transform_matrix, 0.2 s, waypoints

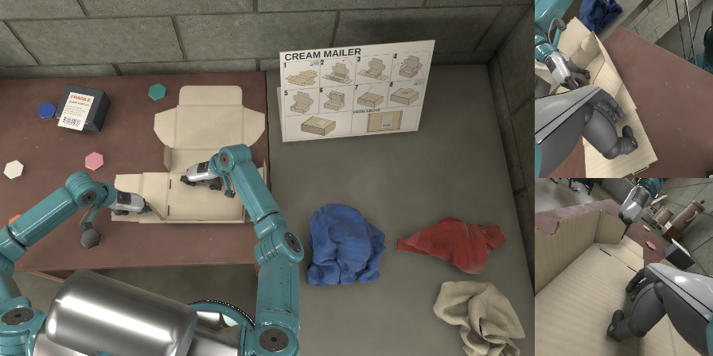R 522 -4 -2, -11 0 -99, 9 100 -1, 25, tips 16 19 106, 16 75 107, 6 44 74. L 426 190 8, -3 17 -99, -19 97 17, 10, tips 18 -29 106, 18 -65 108, 6 -44 74. Base. Camera 96 -231 1384, 32 3 -95, 7 -100 0
right matrix: -0.989 0.093 -0.114 0.522 0.094 0.996 0.003 -0.004 0.114 -0.008 -0.993 -0.002; gripper: 0.025; thumb: 0.016 0.019 0.106; index: 0.016 0.075 0.107; middle: 0.006 0.044 0.074
left matrix: -0.981 -0.193 -0.033 0.426 -0.195 0.966 0.169 0.190 -0.001 0.172 -0.985 0.008; gripper: 0.010; thumb: 0.018 -0.029 0.106; index: 0.018 -0.065 0.108; middle: 0.006 -0.044 0.074
base: 0.000 0.000 0.000

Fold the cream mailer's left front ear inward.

right matrix: -0.988 0.095 -0.119 0.522 0.097 0.995 -0.009 -0.006 0.118 -0.020 -0.993 -0.012; gripper: 0.029; thumb: 0.015 0.018 0.107; index: 0.015 0.080 0.110; middle: 0.007 0.044 0.074
left matrix: -0.989 -0.149 -0.025 0.441 -0.151 0.973 0.173 0.173 -0.001 0.175 -0.985 0.012; thumb: 0.018 -0.028 0.106; middle: 0.006 -0.044 0.075
